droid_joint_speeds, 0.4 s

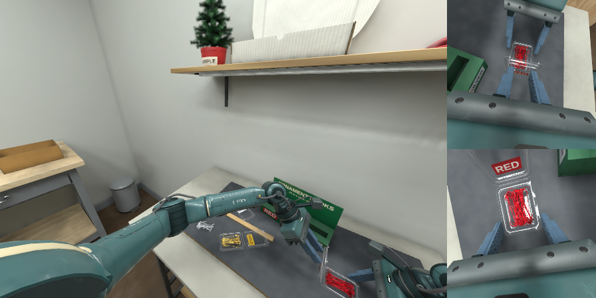R joints 49 55 -64 101 -93 62 -44, 456 -188 31, 9 49 -87, 98 -18 0, 67. L joints 60 16 -66 80 -88 66 -50, 474 -84 99, -13 -70 -70, -98 18 0, 28. Torso joints 436. Base. Camera 112 41 548, 82 40 -41, 44 -90 0

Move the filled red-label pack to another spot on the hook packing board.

[0.00, 0.00, 0.00, 0.00, -0.01, 0.00, 0.00, 0.41, 0.06, -0.32, -0.10, -0.17, -0.12, -0.10, 0.17, 0.74, 0.000, 0.000, 0.000, 0.000]
